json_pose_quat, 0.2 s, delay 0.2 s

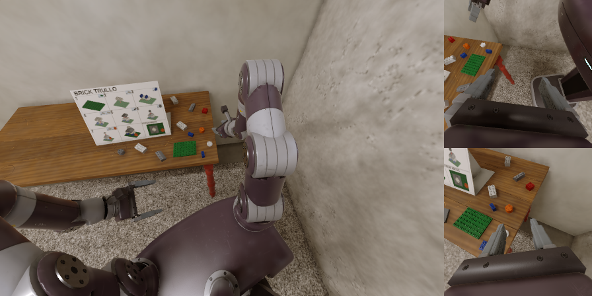R 482 -307 148, 76 4 -65, 17 -97 14, 52. L 282 79 192, 3 -77 -64, -94 20 -28, 94. Base. Camera 2 -36 781, 48 -28 -83, -51 -86 0
{"right": {"position": [0.482, -0.307, 0.148], "rotation": [0.030, 0.902, 0.109, 0.416], "gripper": 0.052}, "left": {"position": [0.282, 0.079, 0.192], "rotation": [0.233, 0.525, -0.738, 0.355], "gripper": 0.094}, "base": [0.000, 0.000, 0.000]}

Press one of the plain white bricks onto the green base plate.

{"right": {"position": [0.563, -0.255, 0.127], "rotation": [-0.014, 0.897, 0.133, 0.421]}, "left": {"position": [0.283, 0.079, 0.192], "rotation": [0.234, 0.525, -0.738, 0.355]}}
